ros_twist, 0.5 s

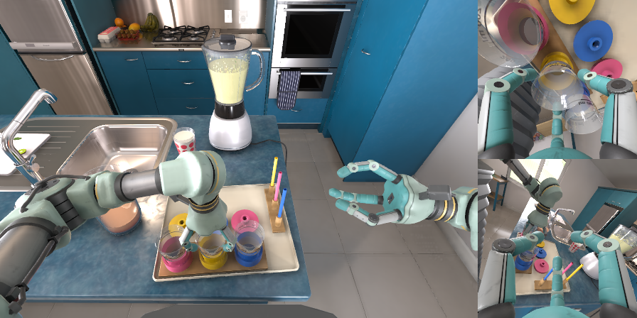R 393 -203 293, 21 98 0, 98 -21 0, 50, tips 0 -33 147, 29 16 146, -29 17 147. L 390 68 110, 0 0 -100, 100 0 0, 73, tips 0 45 146, 39 -22 146, -38 -22 147. Base. Head 0 43. Camera 108 -2 644, 73 0 -68, 0 -100 0

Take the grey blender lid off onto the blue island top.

right_twist: {linear: {x: 0.000, y: 0.000, z: 0.000}, angular: {x: 0.00, y: 0.00, z: 0.00}}
right_gripper: {position: 0.050}
right_thumb: {thumb_x: 0.000, thumb_y: 0.000, thumb_z: 0.000}
right_index: {index_x: 0.000, index_y: 0.000, index_z: 0.000}
right_middle: {middle_x: 0.000, middle_y: 0.000, middle_z: 0.000}
left_twist: {linear: {x: 0.000, y: 0.000, z: 0.000}, angular: {x: 0.00, y: 0.00, z: 0.00}}
left_gripper: {position: 0.096}
left_thumb: {thumb_x: 0.000, thumb_y: 0.020, thumb_z: 0.000}
left_index: {index_x: 0.016, index_y: -0.011, index_z: 0.000}
left_middle: {middle_x: -0.018, middle_y: -0.011, middle_z: 0.000}
cmd_vel: {linear: {x: 0.000, y: 0.000}, angular: {z: 0.000}}
head: {pan: 0.00, tilt: 0.00}
